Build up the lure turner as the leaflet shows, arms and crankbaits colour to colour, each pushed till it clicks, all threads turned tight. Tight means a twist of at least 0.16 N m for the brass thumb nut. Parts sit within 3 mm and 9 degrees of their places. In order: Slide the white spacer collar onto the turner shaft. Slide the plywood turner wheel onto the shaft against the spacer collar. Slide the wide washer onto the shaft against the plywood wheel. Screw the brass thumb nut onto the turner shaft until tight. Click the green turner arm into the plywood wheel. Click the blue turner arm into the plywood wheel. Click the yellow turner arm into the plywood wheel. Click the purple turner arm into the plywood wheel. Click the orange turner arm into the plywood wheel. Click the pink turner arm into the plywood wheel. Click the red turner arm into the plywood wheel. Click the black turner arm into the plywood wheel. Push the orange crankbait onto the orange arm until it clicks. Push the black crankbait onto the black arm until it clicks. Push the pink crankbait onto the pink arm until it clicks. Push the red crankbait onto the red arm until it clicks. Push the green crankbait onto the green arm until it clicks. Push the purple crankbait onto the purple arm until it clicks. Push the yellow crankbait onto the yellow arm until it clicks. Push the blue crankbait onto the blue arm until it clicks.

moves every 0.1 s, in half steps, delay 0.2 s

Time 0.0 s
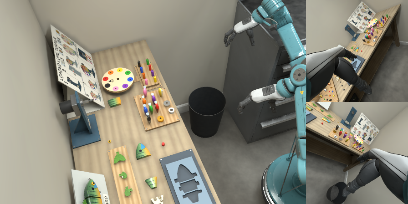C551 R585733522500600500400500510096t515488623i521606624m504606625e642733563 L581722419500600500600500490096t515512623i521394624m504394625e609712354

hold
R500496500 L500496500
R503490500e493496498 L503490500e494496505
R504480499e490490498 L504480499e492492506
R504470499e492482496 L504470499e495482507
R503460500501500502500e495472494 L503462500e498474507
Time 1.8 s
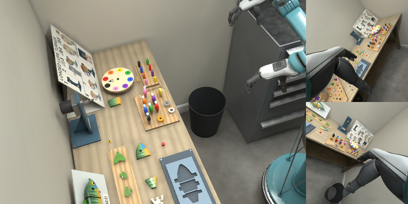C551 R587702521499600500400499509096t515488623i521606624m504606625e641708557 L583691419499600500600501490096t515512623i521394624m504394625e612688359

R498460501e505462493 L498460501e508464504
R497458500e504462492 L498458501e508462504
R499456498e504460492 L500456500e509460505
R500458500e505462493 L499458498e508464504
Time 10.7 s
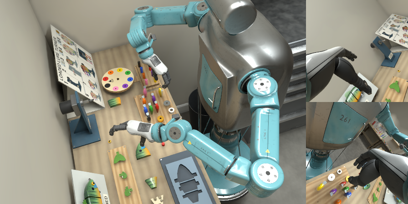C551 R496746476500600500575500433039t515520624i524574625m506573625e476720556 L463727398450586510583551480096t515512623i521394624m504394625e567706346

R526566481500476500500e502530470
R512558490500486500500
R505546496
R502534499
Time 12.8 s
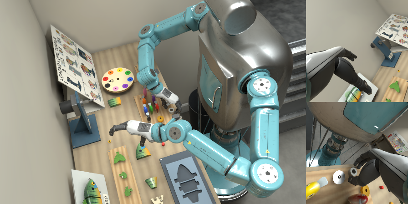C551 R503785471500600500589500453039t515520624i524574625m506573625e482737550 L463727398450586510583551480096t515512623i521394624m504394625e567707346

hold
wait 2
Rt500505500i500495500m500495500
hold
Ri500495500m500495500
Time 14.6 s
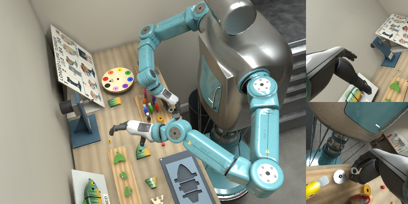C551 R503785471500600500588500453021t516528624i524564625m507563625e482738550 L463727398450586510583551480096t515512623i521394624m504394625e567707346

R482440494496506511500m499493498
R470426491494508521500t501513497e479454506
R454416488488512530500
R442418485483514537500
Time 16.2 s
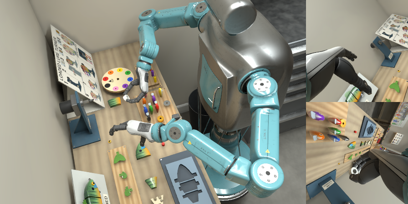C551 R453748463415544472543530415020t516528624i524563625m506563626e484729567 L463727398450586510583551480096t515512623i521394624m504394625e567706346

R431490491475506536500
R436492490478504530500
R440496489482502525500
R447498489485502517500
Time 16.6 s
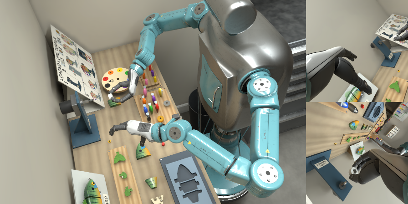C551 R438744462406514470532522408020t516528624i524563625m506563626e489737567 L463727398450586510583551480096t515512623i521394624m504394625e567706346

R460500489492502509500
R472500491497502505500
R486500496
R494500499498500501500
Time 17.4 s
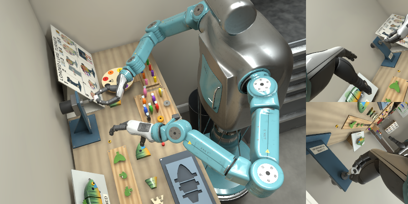C551 R427742459404500471529517406020t516528624i524563625m506563626e489741563 L463727398450586510583551480096t515512623i521394624m504394625e567706346

R496502495500498503500
R493502495
R492502496500498503500
R490500498
R489500496
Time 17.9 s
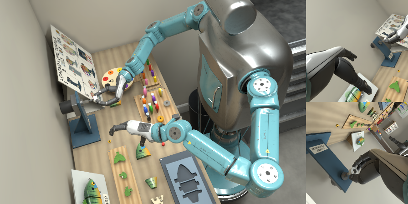C551 R425743458405498470530518406020t516528624i524563625m506563626e489742562 L463727398450586510583551480096t515512623i521394624m504394625e567706346

R489500496
R489500496
R489500496
R487500497
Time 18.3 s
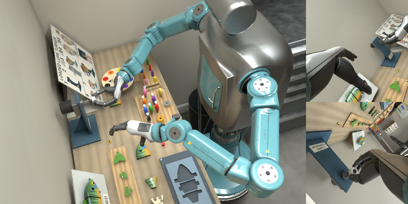C551 R423743457405498470530518406020t516528624i524563625m506563626e488741561 L463727398450586510583551480096t515512623i521394624m504394625e567706346

R489500499
R490500498
R489500496
R489500496
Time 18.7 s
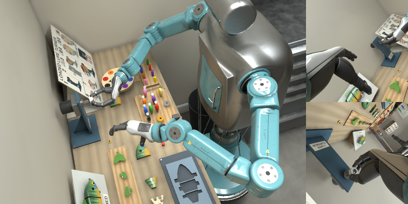C551 R421743457405498470530518406020t516528624i524563625m506563626e487740560 L463727398450586510583551480096t515512623i521394624m504394625e567706346

R489500496
R489500496
R489500496
R489500496
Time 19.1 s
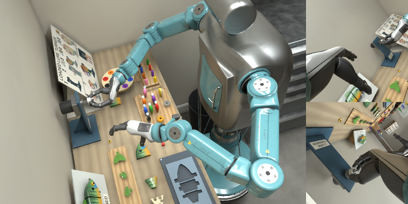C551 R418743456405498470530518406020t516528624i524563625m506563626e486740558 L463727398450586510583551480096t515512623i521394624m504394625e567706346

R489500496
R490500498
R490500498
R489500496
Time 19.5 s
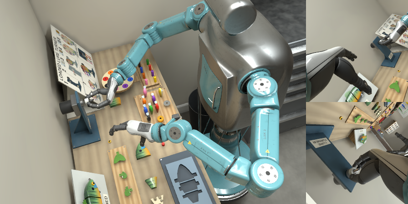C551 R416743455405498470530518406020t516528624i524563625m506563626e485739557 L463727398450586510583551480096t515512623i521394624m504394625e567706346

R489500496
R489500496
R492500496
R500500500
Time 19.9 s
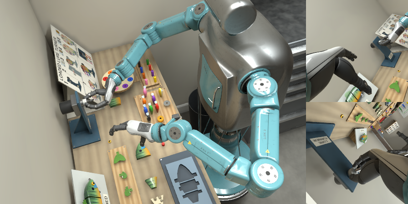C551 R414743455405498469530518406020t516528624i524563625m506563625e484738556 L463727398450586510583551480096t515512623i521394624m504394625e567706346

hold
hold
hold
hold
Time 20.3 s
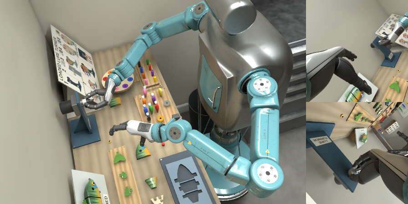C551 R414743455405498470530518406020t515528624i524563625m506563626e484738556 L463727398450586510583551480096t515512623i521394624m504394625e567706346

hold
Rt500513497
R500500500t500506499i500497500m500497499
Rt500499500i500501500m500501500
R501500502
R503500500t500499500i500502500m500502500
R504500502t500498500i500502500m500502500
R510500502t500497500i500504500m500503500
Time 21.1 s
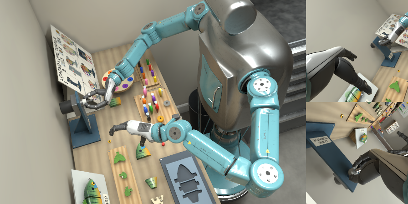C551 R414743455405498470530518406024t515526625i524565625m506564626e484738556 L463727398450586510583551480096t515512623i521394624m504394625e567706346

R522500508t500494500i500506500m500507500
R538498513499500498500t500497500
R553498521499504496500
R560492529498510488500
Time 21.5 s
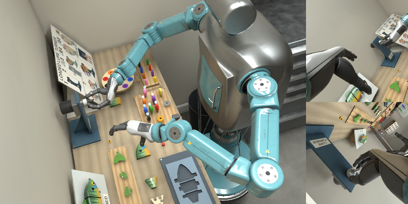C551 R419743456405499470530517406034t515521625i524571625m506571626e486740559 L463727398450586510583551480096t515512623i521394624m504394625e567706346

R546480538493522469500
R522468546488534453500
R507466551486542444500
R499468552485546443500
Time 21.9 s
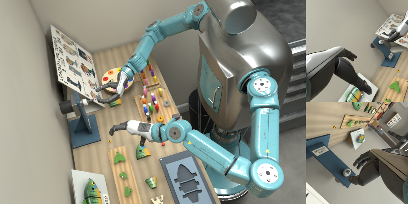C551 R428740465403517483518508402035t515521625i524571626m506572626e489741563 L463727398450586510583551480096t515512623i521394624m504394625e567706346

R495472551485548443500
R493478552482550443500
R492484553482552445500
R490490554478554448500
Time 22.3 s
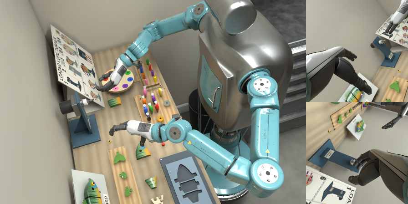C551 R428735476417555510485495401035t515521625i524571626m506572626e485738559 L463727398450586510583551480096t515512623i521394624m504394625e567706346

R487494554478556451500
R488498556479556452500
R488504556478556454500
R488508556476558455500
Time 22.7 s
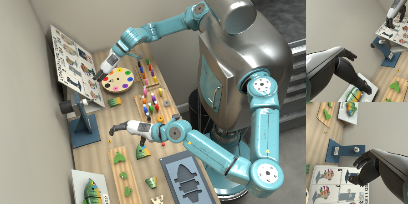C551 R427735488450583526446493416035t515521625i524571626m506572626e482735553 L463727398450586510583551480096t515512623i521394624m504394625e567706346

R488512558478560456500
R488516558477560459500
R488522558477560459500e498490510
R489526560477562462500e497478531
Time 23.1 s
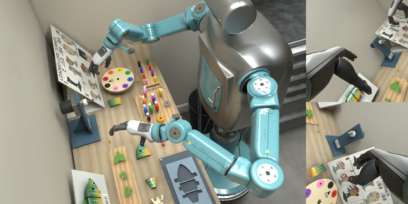C551 R426738500490597523415504447035t515521625i524571626m506572626e481734551 L463727398450586510583551480096t515512623i521394624m504394625e567706346

R489528563477562462500e499470547
R490532564477562462500e503470552
R490536564477564462500e507472551
R492542563478564464500e512474552
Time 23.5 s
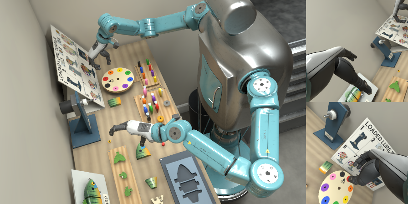C551 R426744512524597503404524486035t515521625i524571626m506572626e481729559 L463727398450586510583551480096t515512623i521394624m504394625e567706346

R493546565478564464500e514484546
R494550566477564465500e516500533
R494556566478562464500
R497562567478562464500
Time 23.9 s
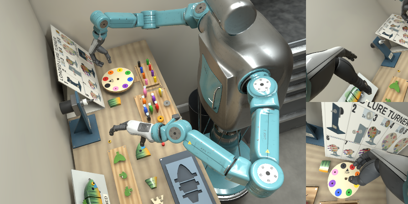C551 R425753525543585471416550523035t515521625i524571626m506572626e483726568 L463727398450586510583551480096t515512623i521394624m504394625e567706346

R498566564478558464500
R498568561479554465500
R499566552482548468500
R499560547486544473500
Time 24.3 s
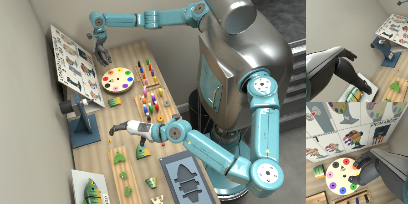C551 R424765537545566439448574542035t515521625i524571626m506572626e486729570 L463727398450586510583551480096t515512623i521394624m504394625e567706346

R501552540488536476500
R501546533489530480500
R499534524491522486500
R499524518495516491500
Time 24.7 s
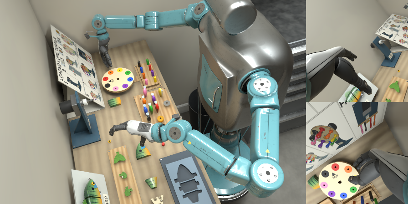C551 R424776545536551422475586544035t515521625i524571626m506572626e486731569 L463727398450586510583551480096t515512623i521394624m504394625e567706346

R500512510498510494500
R501506504
hold
R498502501500500500500
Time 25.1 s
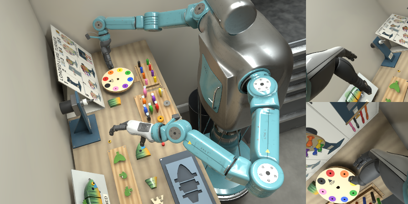C551 R424780547532547418483588544035t515521625i524571626m506572626e486730569 L463727398450586510583551480096t515512623i521394624m504394625e567706346

R498500501
hold
hold
R503504495t500503500i500499500m500499500
R505510491t500507499i499497500m500497499
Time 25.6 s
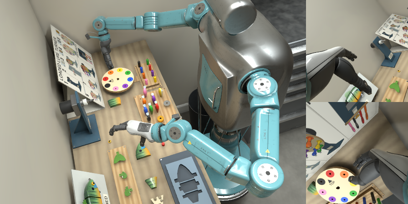C551 R424780547532547418483588544035t515521625i524571626m506572626e486730568 L463727398450586510583551480096t515512623i521394624m504394625e567706346

R507516484t500504500i500497500
R510518477t500503499
R512512470t500507499i500497499m500496499
R513506469t500499500i500499500m501500500
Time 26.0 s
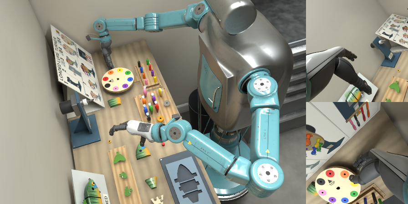C551 R425782545532547418483588544028t515526624i524569626m506569625e488733569 L463727398450586510583551480096t515512623i521394624m504394625e567706346

R515502470t500503500i500497500m500499500
R511502473t500497501i500500501
R508500478t500502500i500499500m500499500
R506500485t500498501i500501500m500499501
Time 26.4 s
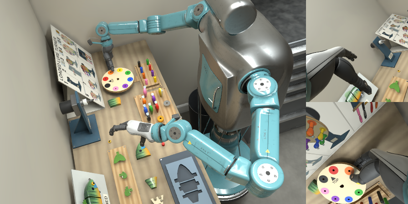C551 R428783539532547418483588544023t515529624i524566625m506568625e490737570 L463727398450586510583551480096t515512623i521394624m504394625e567706346

R504500492t500498500
Rt500498500
hold
hold
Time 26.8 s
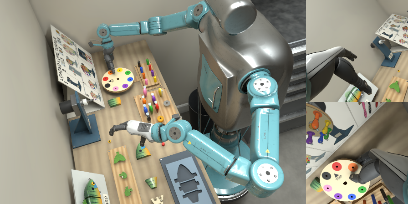C551 R429783536532547418483588544025t515527624i524567626m506567626e491738570 L463727398450586510583551480096t515512623i521394624m504394625e567706346

Rt500503500i500497500m500496500
Rt500505500i500494500m500494500
Rt500505500m500494500
Rt500504500i500494500m500494500
Rt500504500i500500499m500494500
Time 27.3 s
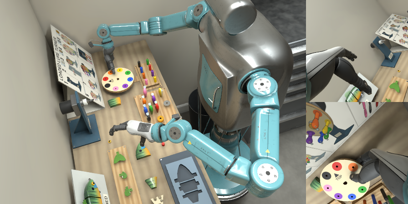C551 R429783536532547418483588544017t515531624i524563626m506562626e491738570 L463727398450586510583551480096t515512623i521394624m504394625e567706346

Rt500504500m500494499
Rt500505498i499496499m500497498
Rt502517494i498490498m499492495
Rt503527488i498485495m499486492
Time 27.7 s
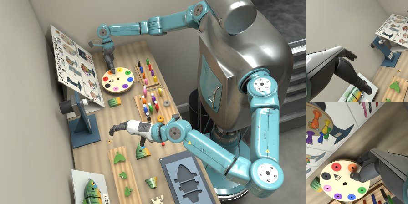C551 R429783536532547418483588544012t515533625i524561625m506559626e491738570 L463727398450586510583551480096t515512623i521394624m504394625e567706346

Rt503528487i498486494m499485492
R500500500500502500500t503528488i498486495
R498496501495502497500
R498492501488500494500
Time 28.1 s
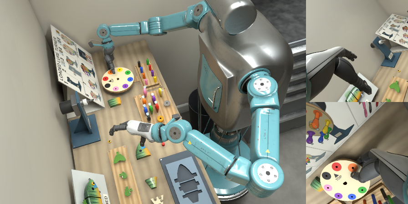C551 R429783536532546417483589543008t515535623i524558625m506558625e491738570 L463727398450586510583551480096t515512623i521394624m504394625e567706346

R498488501481500492500
R498484501475500492500
R500480503468500490500
R500478500467500488500
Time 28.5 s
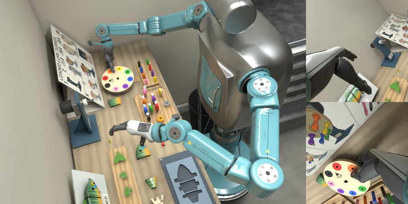C551 R429781536533534412488594532006t515535624i524556625m506556624e489736568 L463727398450586510583551480096t515512623i521394624m504394625e567706346

R502476496476500499500t503528487m499489495
R502474490484500513500
R506470488489500522500
R505464483489502527500
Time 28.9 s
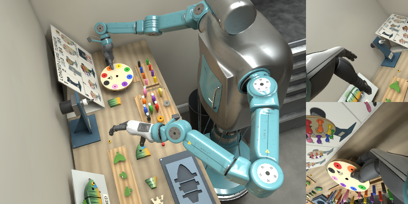C551 R429775535534517408489598514006t515535624i524556624m506556624e488736567 L463727398450586510583551480096t515512623i521394624m504394625e567706346

R504460473488504533500
R505458465485504535500e548534531
R504460458483502537500
R502462452482502538500
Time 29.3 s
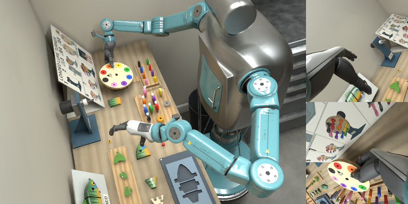C551 R430767530528517406467594507006t515535624i524556625m505556624e498743574 L463727398450586511583551480096t515512623i521394624m504394625e567706346

R498462447482502538500
R497464443482504538500
R497468438485504538500
R497470436485504538500
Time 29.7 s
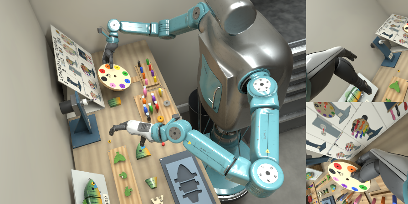C551 R429759519522513403442581497006t515535624i524556625m505556624e504750573 L463727398450586510583551480096t515512623i521394624m504394625e567706346

R496470434483502537500
R494470433482502538500i497488495m500490496
R493470431482504538500
R493472428485504538500
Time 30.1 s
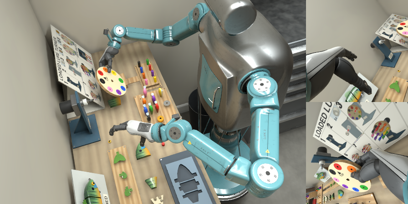C551 R428753505518507402422562490006t515535624i524556625m506556624e508757567 L463727398450586510583551480096t515512623i521394624m504394625e567706346

R493472428485502538500
R492472429483502537500
R490472434485504535500
R489476439485504533500
